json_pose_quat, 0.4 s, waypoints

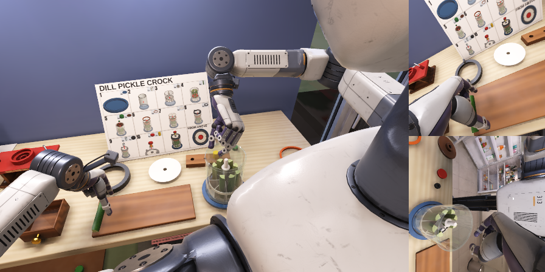R 403 8 216, -11 56 -82, -89 -41 -17, 9, tips 15 30 124, 15 64 126, 7 44 74, -10 40 66, -21 39 59. L 468 322 76, -23 -13 -96, -97 6 22, 48, tips 15 -4 127, 15 -90 128, 6 -43 70, -10 -41 62, -21 -40 56. Base. Camera 2 203 621, 72 -29 -63, -39 -92 -2
{"right": {"position": [0.403, 0.008, 0.216], "rotation": [0.223, -0.817, 0.493, 0.200], "gripper": 0.009, "thumb": [0.015, 0.030, 0.124], "index": [0.015, 0.064, 0.126], "middle": [0.007, 0.044, 0.074], "ring": [-0.010, 0.040, 0.066], "little": [-0.021, 0.039, 0.059]}, "left": {"position": [0.468, 0.322, 0.076], "rotation": [0.129, 0.684, -0.718, -0.034], "gripper": 0.048, "thumb": [0.015, -0.004, 0.127], "index": [0.015, -0.090, 0.128], "middle": [0.006, -0.043, 0.070], "ring": [-0.010, -0.041, 0.062], "little": [-0.021, -0.040, 0.056]}, "base": [0.000, 0.000, 0.000]}

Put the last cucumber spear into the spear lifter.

{"right": {"position": [0.403, 0.002, 0.186], "rotation": [0.213, -0.851, 0.426, 0.222]}, "left": {"position": [0.472, 0.344, 0.056], "rotation": [0.053, 0.653, -0.755, -0.015], "gripper": 0.055, "thumb": [0.015, 0.001, 0.125], "index": [0.015, -0.097, 0.126], "middle": [0.006, -0.043, 0.074], "ring": [-0.010, -0.041, 0.066], "little": [-0.021, -0.039, 0.060]}}
